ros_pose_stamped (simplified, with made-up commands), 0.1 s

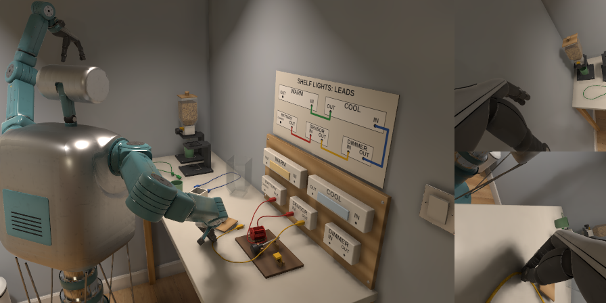R 186 -447 15, 37 -22 -90, 50 86 0, 0, tips 12 43 125, 17 51 125, 6 45 63. L 480 343 585, 0 0 -100, -100 0 0, 96, tips 15 12 123, 21 -106 124, 4 -106 125. Base. Camera -745 -841 706, 88 32 -34, 34 -94 0
right_pose: {position: {x: 0.1855, y: -0.4470, z: 0.0146}, orientation: {x: 0.254, y: 0.942, z: -0.057, w: 0.214}}
right_gripper: {position: 0.0000}
right_thumb: {thumb_x: 0.0123, thumb_y: 0.0429, thumb_z: 0.1249}
right_index: {index_x: 0.0167, index_y: 0.0511, index_z: 0.1255}
right_middle: {middle_x: 0.0062, middle_y: 0.0447, middle_z: 0.0629}
left_pose: {position: {x: 0.4798, y: 0.3428, z: 0.5847}, orientation: {x: 0.707, y: -0.707, z: 0.001, w: 0.002}}
left_gripper: {position: 0.0960}
left_thumb: {thumb_x: 0.0151, thumb_y: 0.0120, thumb_z: 0.1231}
left_index: {index_x: 0.0212, index_y: -0.1057, index_z: 0.1242}
left_middle: {middle_x: 0.0041, middle_y: -0.1062, middle_z: 0.1253}
base: {forward: 0.0000, left: 0.0000, turn_left: 0.000}

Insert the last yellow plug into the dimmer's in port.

right_pose: {position: {x: 0.1844, y: -0.4482, z: 0.0145}, orientation: {x: 0.256, y: 0.941, z: -0.058, w: 0.212}}
right_thumb: {thumb_x: 0.0154, thumb_y: 0.0334, thumb_z: 0.1239}
right_index: {index_x: 0.0162, index_y: 0.0606, index_z: 0.1250}
right_middle: {middle_x: 0.0062, middle_y: 0.0437, middle_z: 0.0701}
left_pose: {position: {x: 0.4797, y: 0.3424, z: 0.5849}, orientation: {x: 0.707, y: -0.707, z: 0.001, w: 0.002}}
base: {forward: 0.0000, left: -0.0001, turn_left: 0.000}
